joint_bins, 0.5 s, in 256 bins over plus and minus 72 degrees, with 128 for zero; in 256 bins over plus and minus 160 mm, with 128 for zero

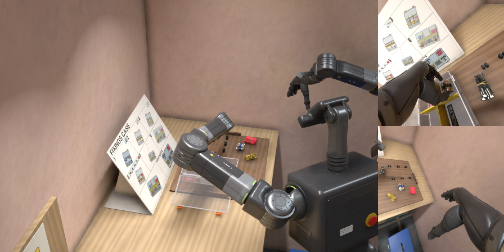R joints 136 46 -84 106 -91 94 -121, 501 -181 275, 0 0 -100, 100 0 0, 96, tips 15 -12 123, 21 106 124, 4 106 125, -13 107 122, -28 104 102. L joints 125 33 -116 94 71 -89 111, 608 230 55, 2 3 -100, -63 -78 -4, 21, tips 15 -21 124, 15 -71 125, 7 -44 64, -10 -42 57, -22 -41 52. Torso joints 150. Camera -765 920 1221, 75 -36 -55, -44 -90 -1

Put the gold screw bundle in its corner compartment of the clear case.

128 128 128 128 128 128 128 255 128 128 128 128 128 128 128 128 128 128 128 128 128 128 128 130 128 129 128 130 127 126 64 128 129 128 128 127 128 128 128 129 128 128 129 128 128 130 129
